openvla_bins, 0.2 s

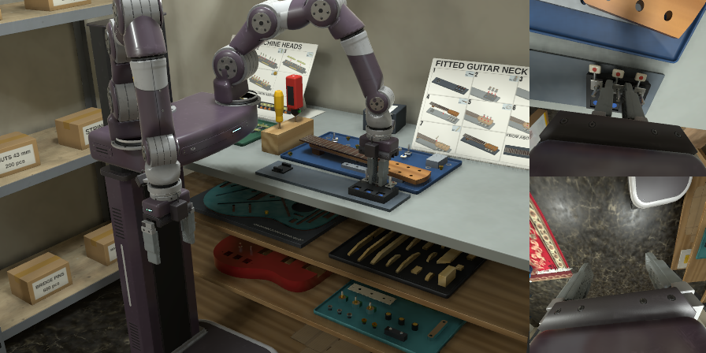R -199 151 1427, 5 92 39, 61 -33 72, 94. L 307 8 1812, 4 92 39, 76 22 -61, 20. Base. Camera 767, -5 -92 -39

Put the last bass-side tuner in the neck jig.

128 128 128 128 128 128 255 128 129 128 128 128 128 82 128 128 128
